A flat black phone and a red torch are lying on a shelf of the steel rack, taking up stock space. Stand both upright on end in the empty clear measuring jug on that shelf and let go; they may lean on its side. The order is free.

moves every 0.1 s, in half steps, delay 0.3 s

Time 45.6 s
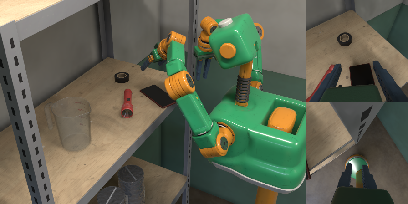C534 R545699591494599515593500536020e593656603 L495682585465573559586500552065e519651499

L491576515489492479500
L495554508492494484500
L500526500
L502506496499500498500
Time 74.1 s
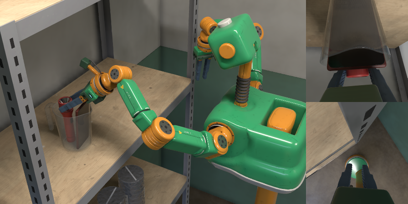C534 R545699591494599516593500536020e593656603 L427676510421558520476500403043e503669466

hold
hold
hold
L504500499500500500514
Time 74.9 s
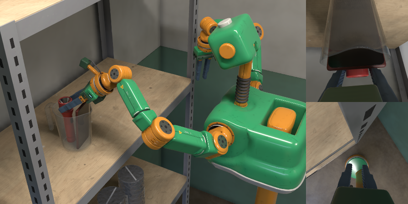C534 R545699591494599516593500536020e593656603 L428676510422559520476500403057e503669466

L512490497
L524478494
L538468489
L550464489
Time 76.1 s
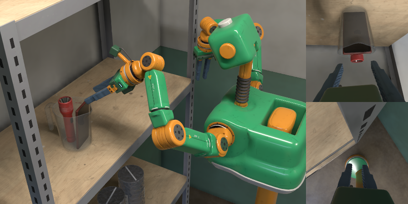C534 R545699591494599515593500536020e592656603 L454662503421558520475500403057e511665459

L503502501499500498500
hold
hold
hold
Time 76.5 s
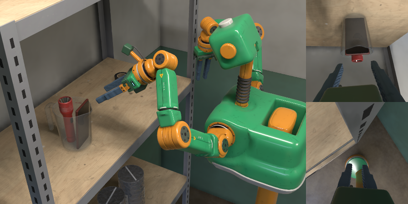C534 R545699591494599515593500536020e592656603 L459661502421559520476500403057e513664458

L506498498
hold
hold
hold
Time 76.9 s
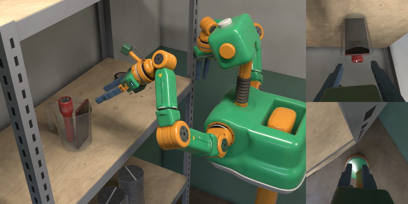C534 R545699591494599516593500536020e592656603 L459661502422559520476500403057e513664458

hold
hold
hold
hold
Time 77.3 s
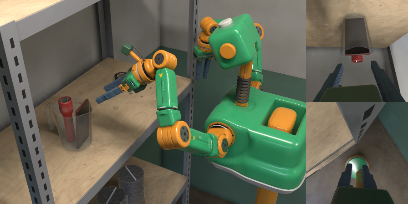C534 R545699591494599516593500536020e592656603 L459661502422559520476500403057e513664458

hold
hold
hold
hold
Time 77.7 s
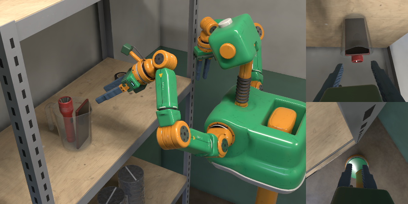C534 R545699591494599516593500536020e592656603 L459661502422559520476500403057e513664458

hold
hold
hold
hold
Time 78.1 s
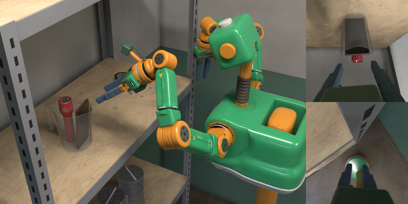C534 R545699591494599516593500536020e592656603 L459661502422559520476500403057e513664458

done
